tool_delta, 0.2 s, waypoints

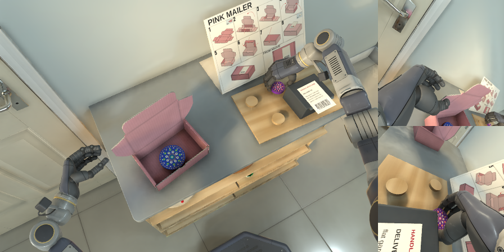R 287 884 610, 0 100 0, -100 0 -3, 45, tips 16 16 124, 21 76 125, 4 75 126, -12 68 122, -27 71 109. L -297 732 289, 78 17 60, 61 1 -79, 29, tips 15 -25 125, 21 -69 126, 4 -69 125, -13 -70 121, -28 -72 109. Base. Camera 915, -5 89 46, 100 6 0

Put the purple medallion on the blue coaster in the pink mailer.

R502504465500500500486t501514498i500491499m501492498r500500500l500501500 L500500499t500500500i500500500m500500500r500500500l500500500 B500501500
